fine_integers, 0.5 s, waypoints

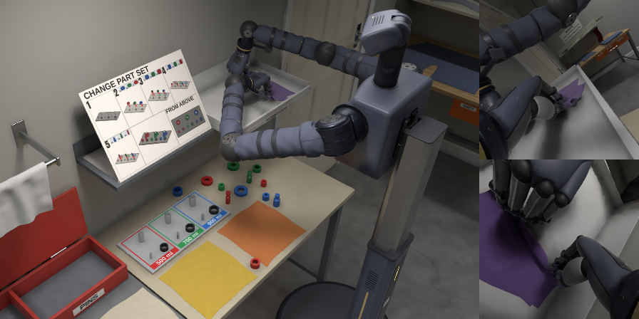R 693 -115 409, 20 -49 -85, 0 86 -50, 0, tips 16 32 124, 21 45 124, 4 44 124, -13 48 122, -28 49 109. L 548 -82 409, 6 -50 -87, 0 87 -50, 0, tips 14 -49 122, 21 -55 126, 4 -43 123, -12 -47 122, -28 -49 109. Base. Camera -466 1330 1431, 49 -62 -62, -76 -65 4
69314,-11502,40901,-813,28489,-7703,0,1552,3216,12358,2124,4494,12379,407,4405,12413,-1253,4779,12175,-2759,4924,10941,54809,-8241,40871,-278,29847,-7971,0,1437,-4874,12217,2147,-5507,12613,373,-4331,12319,-1215,-4728,12185,-2804,-4949,10945,0,0,0

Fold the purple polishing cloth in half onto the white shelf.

69315,-11502,40907,-813,28488,-7700,2727,1546,2558,12424,2114,6785,12564,400,6812,12577,-1278,6810,12146,-2771,6949,10926,54792,-8264,40885,-281,29851,-7977,3032,1540,-2277,12461,2116,-6891,12549,370,-6745,12566,-1233,-6747,12177,-2812,-6870,10948,-7,0,-1
